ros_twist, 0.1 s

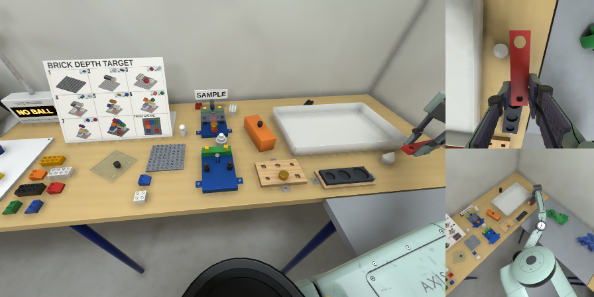R 734 -412 140, 0 0 -100, -86 -50 0, 26. Base. Camera 235 22 485, 69 19 -70, 27 -96 0

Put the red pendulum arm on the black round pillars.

twist: {linear: {x: 0.000, y: 0.000, z: 0.000}, angular: {x: 0.00, y: 0.00, z: 0.00}}
gripper: {position: 0.016}
cmd_vel: {linear: {x: -0.274, y: -0.022}, angular: {z: 0.24}}
